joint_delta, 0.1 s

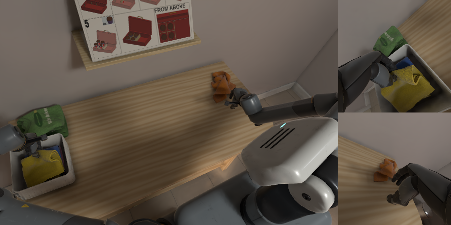R joints 54 96 -104 113 3 -46 128, 510 -472 881, 16 -11 -98, 79 -58 19, 40, tips 17 18 124, 26 75 125, 6 75 125, -15 75 121. L joints 83 73 -124 65 -46 33 163, 601 434 896, -29 1 -96, -96 4 29, 0, tips 12 -44 121, 24 -57 124, 6 -62 125, -13 -54 121. Torso joints 707. Base. Camera 66 227 1757, 48 -34 -81, -46 -88 10

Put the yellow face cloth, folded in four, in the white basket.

R500500500500500500500499t500500500i500500500m500500500r500500500 L484498508500504470493500t509472485i498519491m500512494r500500500 B500500500
